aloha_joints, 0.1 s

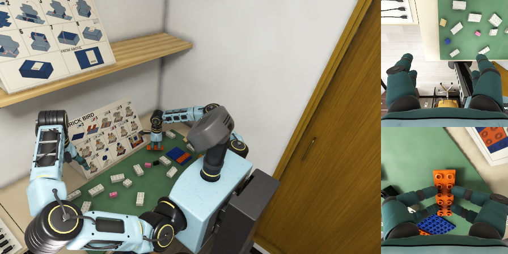R joints 94 42 -114 75 -81 70 -105, 556 -279 26, 0 0 -100, 71 -70 0, 20, tips 19 -18 109, 19 18 109, -19 18 109, -19 -18 109. L joints 150 53 -127 97 123 -100 125, 435 291 341, 0 0 -100, 0 -100 0, 112, tips 19 66 131, 19 -66 131, -19 -66 131, -19 66 131. Torso joints 657. Base. Camera -182 543 1027, 43 -68 -59, -78 -61 14
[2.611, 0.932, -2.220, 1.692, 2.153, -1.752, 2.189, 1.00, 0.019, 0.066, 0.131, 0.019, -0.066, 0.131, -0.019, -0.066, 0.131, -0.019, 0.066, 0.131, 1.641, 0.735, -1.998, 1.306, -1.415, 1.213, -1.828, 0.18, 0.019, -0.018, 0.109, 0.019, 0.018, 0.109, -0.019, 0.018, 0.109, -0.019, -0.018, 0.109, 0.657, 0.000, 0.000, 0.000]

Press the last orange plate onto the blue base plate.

[2.611, 0.932, -2.220, 1.692, 2.153, -1.752, 2.189, 1.00, 0.019, 0.066, 0.131, 0.019, -0.066, 0.131, -0.019, -0.066, 0.131, -0.019, 0.066, 0.131, 1.670, 0.812, -2.002, 1.402, -1.437, 1.224, -1.930, 0.04, 0.019, -0.015, 0.107, 0.019, 0.012, 0.106, -0.019, 0.012, 0.106, -0.019, -0.012, 0.106, 0.657, 0.000, 0.000, 0.000]
